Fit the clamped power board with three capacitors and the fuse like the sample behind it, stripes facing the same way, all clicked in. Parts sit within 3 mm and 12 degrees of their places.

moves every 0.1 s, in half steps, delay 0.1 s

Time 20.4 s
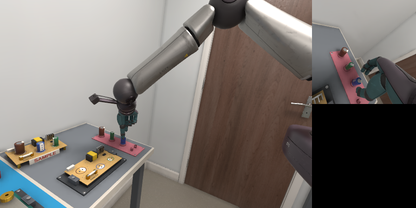C515 R474576398504600508488493599043t515518624i524576625m506576625r490540566l478539560e541464361

R503534500t500512500i500488500m500489500
R503538500t500512500i500488500m500489500
R502528501t500511500i500488500m500488500
R502514501t500503500i500494500m500495500
Ri500496500m500495500
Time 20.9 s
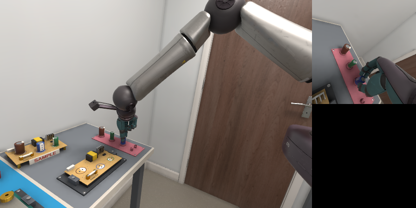C515 R474582398504600508488492599017t515531625i524562626m506563625r490540566l478539560e539468362

Rt501511497i499495498m500496498r500500498l501500499
Rt503524490i498489495m500490495r500500497l501500497
R503498500t504534484i497485493m499486492
R503490500t504532485m499486493r500500497l501500497
R502476501i497483494m499484493r500500497l501500497
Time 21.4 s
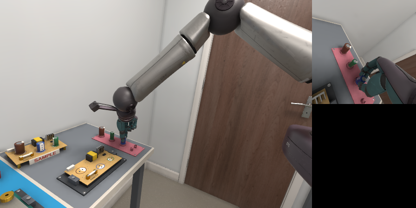C515 R474582398504600508488493599013t516533623i524560625m506561625r490540564l479539557e539468362

R501460498500502500500
R498442486500508500500t503530486r500500497l500500498
R494432468500518500500t502529487l500500498
R485442436500536500500t502528488i498483493m500485493r500501497l500500498
R478460406500554500500t502526489i498485494m500486493r500501497l500501498
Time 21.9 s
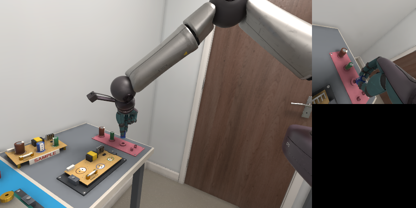C515 R474573395504600508494492600013t516533623i523561625m506561625r490540560l479539554e541464360

R473480385501568498500t501524490m500487494
R471492374501576498500t501523491i497487495m499488494r500501498l500501499
R473498373500578497500i497488495l500501499
R474502374498574499500t501522492i497488496m499488495r499501499
R478510386498558499500m499489495r499501499l500501499
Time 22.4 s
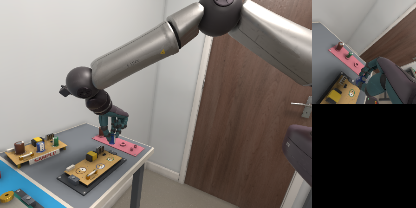C515 R468569372508600505541492591013t515532624i524560625m506561625r490542557l478541551e531472349

R482518407500540500500t502525491m499488495
R490528440500522500500
R497534470
R500526490
R501514498t502522491m500489495r500501500
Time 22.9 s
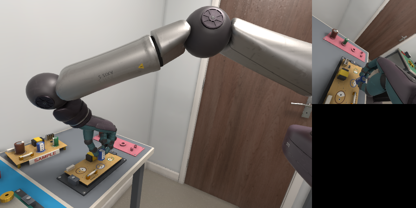C515 R464573357509600503561492579013t515533624i523560626m505561625r490542556l478542551e524485340

Rt501521492
Ri499488496
hold
hold
R503498502
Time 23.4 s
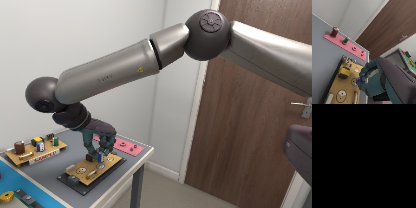C515 R464575357509600503561492579013t515533624i525560625m506561625r490543556l478542551e524487339

R503500502
R502508504500494500500
R502516504500490503500t501520492i497490496m500490495
R502520504t501519493
R503516502
R503514502500498500500t502523491i498489496m500489495
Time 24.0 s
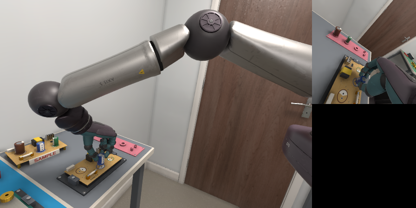C515 R464578357508600504558492581013t515532624i524559625m506561625r490543556l478542551e524487340

R503510502t502525490i498488495m500488495
R503506502t503526489
Rm499487494
Ri497488495
Rt503526489i497487495
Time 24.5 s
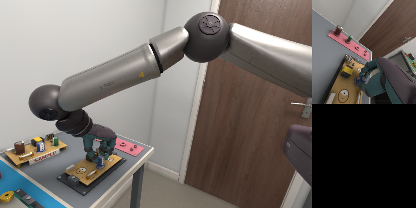C515 R464579358508600504557492582013t515533624i525559625m506561625r490543556l478542551e524488340

hold
Rt503527489i497486495m499486494
R504504501
R503506500503502500500
R504510501
R506520499t503525490i497487495m501487494
R507526500502500501500
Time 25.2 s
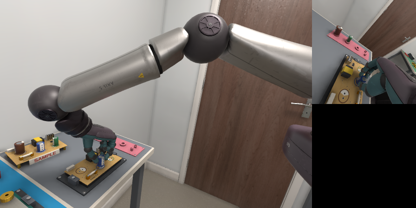C515 R464580358508600505558492581012t515533624i524559625m505561625r490543556l478542551e523488339

R509532502e492518491
R509534502
Ri497488495m499488495
R507522500t503527489i497487495
R504512501t504529487i497486494m499487494
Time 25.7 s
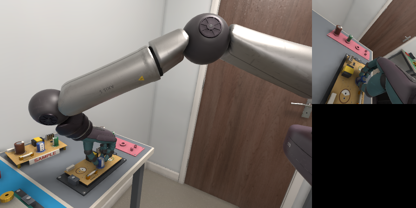C515 R464581358507600506558491581012t515532623i524559625m507561624r490543556l478542551e523489338

R504504501t504531486i497485494m499486493
R504498501t504532486m499485493
R504496501
hold
hold
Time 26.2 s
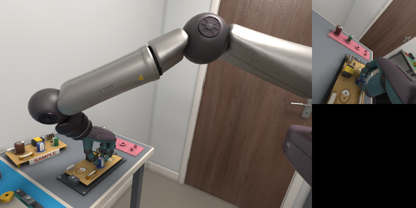C515 R464581358507600505558491581012t514533623i523559625m505561624r490543556l478542551e523489338

R504498501t504530487m501486494
Rt504529488i498485494
hold
Rt502521492i498489496m499490495
Rt500507498i498497499m499496499
R503500502t499499500i499501500m499501500
Rt500497500i499503500m500503500
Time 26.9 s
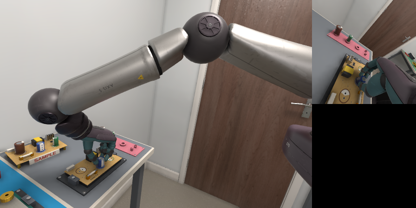C515 R464581358507600505558491581013t515532624i524559625m506561625r490543556l478542551e523488338

R503494500t500496500i500505500m500505500
R503476502t500484500i501518500m500517500r500498503l500499504
R500454510t500484500i500517500m500514500r500497504l500499503
R491442538500492500500t500489500i500511500r500499505l501498506
R480442570498480499500t500497500r500499503l500500503
